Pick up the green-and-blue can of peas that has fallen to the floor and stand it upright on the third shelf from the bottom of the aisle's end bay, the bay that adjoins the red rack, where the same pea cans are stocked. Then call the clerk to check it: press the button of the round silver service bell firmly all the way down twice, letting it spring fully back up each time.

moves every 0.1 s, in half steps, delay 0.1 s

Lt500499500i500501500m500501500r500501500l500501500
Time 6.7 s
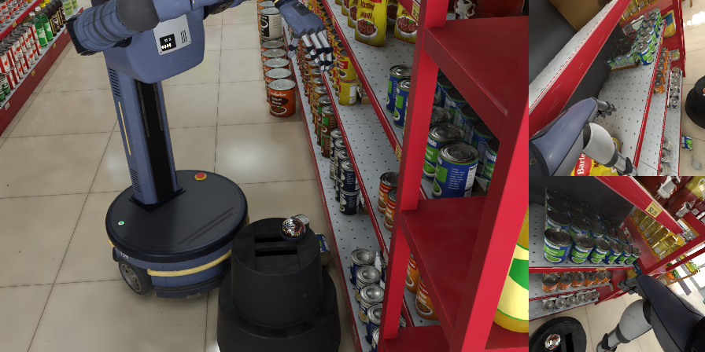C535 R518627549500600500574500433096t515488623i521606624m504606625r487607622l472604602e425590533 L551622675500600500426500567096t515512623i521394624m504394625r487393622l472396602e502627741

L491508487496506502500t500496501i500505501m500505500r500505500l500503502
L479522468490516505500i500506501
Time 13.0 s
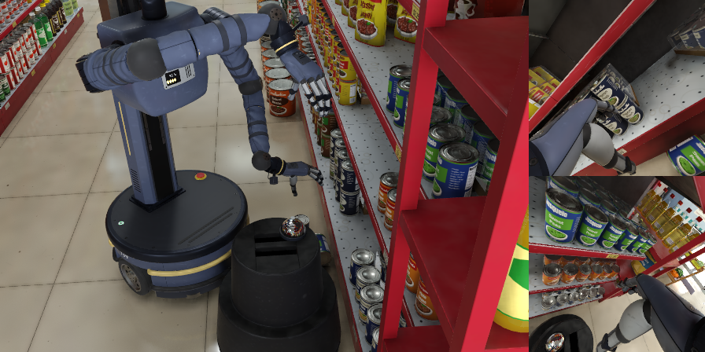C535 R518657549500600500574500433096t515488623i521606624m504606625r487607622l472604602e425619533 L525800657536592512408537490091t515506624i521400625m504400625r488400622l472400604e475719714

R498540500e500540500 L500540500e500540498
R500540500e500538500 L500538500e500540500
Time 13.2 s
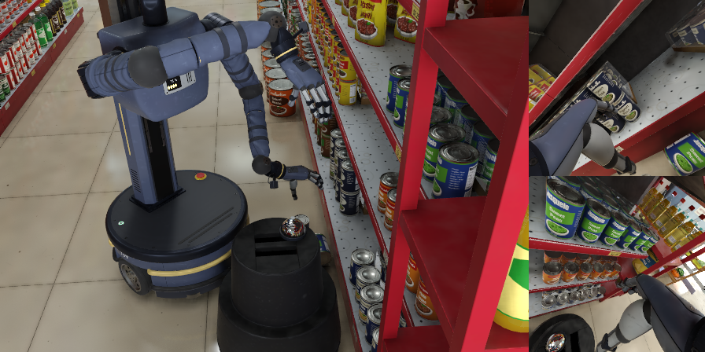C535 R518662549500600500574500433096t515488623i521606624m504606625r487607622l472604602e425623533 L525805657536592512408537490091t515506624i521400625m504400625r488400622l472400604e474723714

R500540500e500540500 L500540500e500540500
R500536500e500540500 L500538500e500540500
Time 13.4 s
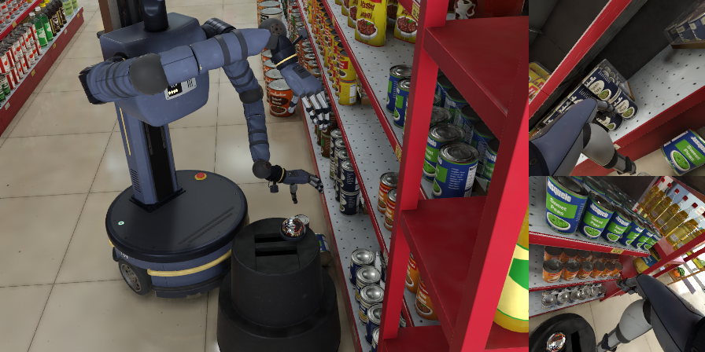C535 R518665549500600500574500433096t515488623i521606624m504606625r487607622l472604602e425628533 L525808657536592512408537490091t515506624i521400625m504400625r488400622l472400604e474728714

R500538500e500538500 L500536500e500540500
R500538500e500538500 L498538500e500538502
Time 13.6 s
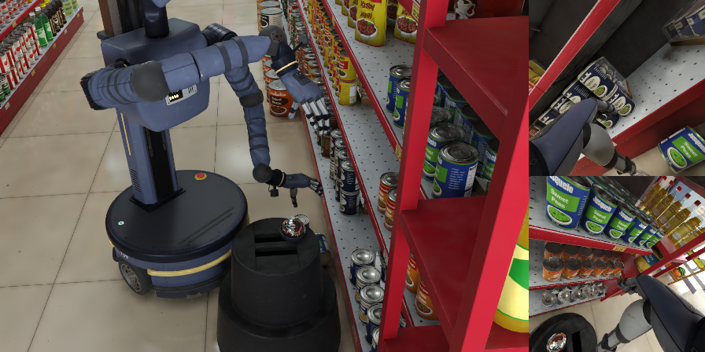C535 R518670549500600500574500433096t515488623i521606624m504606625r487607622l472604602e425632533 L525813657536592512408537490091t515506624i521400625m504400625r488400622l472400604e474732714

R500540500e500540500 L500540500e500540500
R500540500e500540500 L500540500e500540500
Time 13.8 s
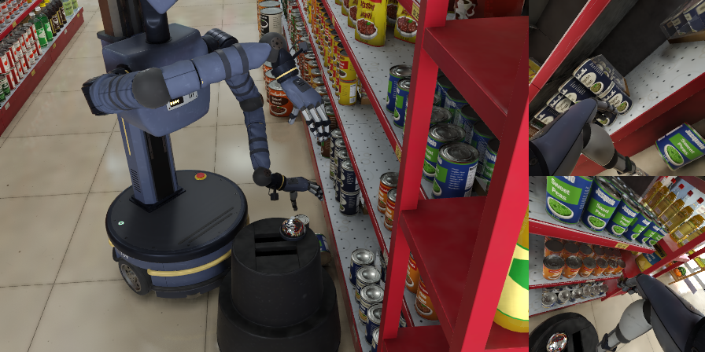C535 R518675549500600500574500433096t515488623i521606624m504606625r487607622l472604602e425636533 L525818657536592512408537490091t515506624i521400625m504400625r488400622l472400604e474736714

R498540500e500540500 L500540500e500540500
R498538500e500540500 L500538500e500540500
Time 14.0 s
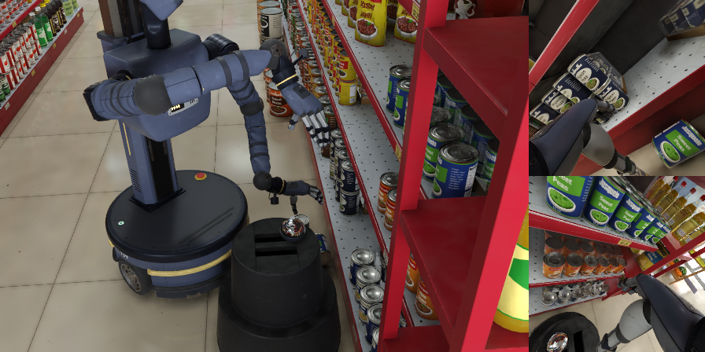C535 R518679549500600500574500433096t515488623i521606624m504606625r487607622l472604602e425641533 L525822657536592512408537490091t515506624i521400625m504400625r488400622l472400604e474741714

R500536500e500540500 L500538500e502540500
R500532500e500536502 L500532500e502538504
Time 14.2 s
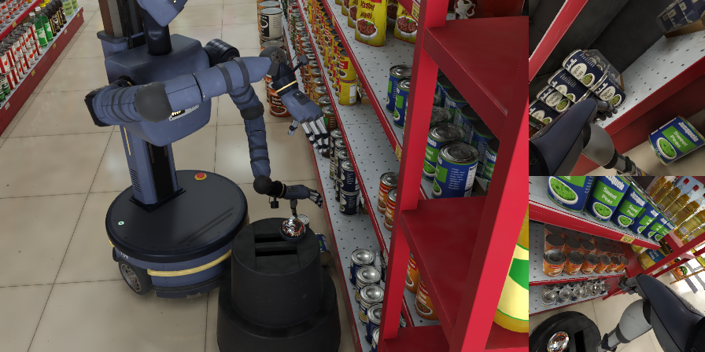C535 R518684549500600500574500433096t515488623i521606624m504606625r487607622l472604602e425645533 L525827657536592512408537490091t515506624i521400625m504400625r488400622l472400604e474745714

R500524500e500530504 L500524500e503532506
R500514500e500518502 L500514500e500520504
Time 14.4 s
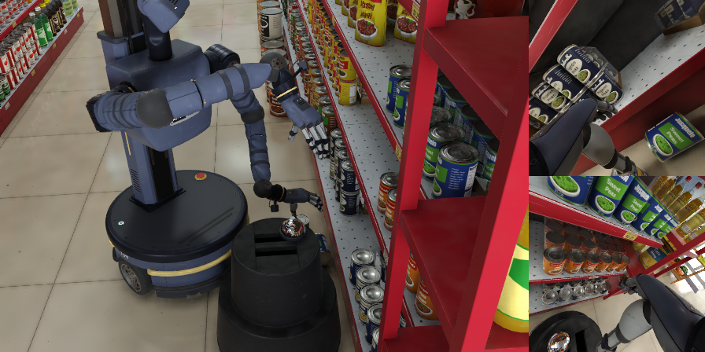C535 R518687549500600500574500433096t515488623i521606624m504606625r487607622l472604602e425649533 L525830657536592512408537490091t515506624i521400625m504400625r488400622l472400604e475750714

L500506500e500506500
hold
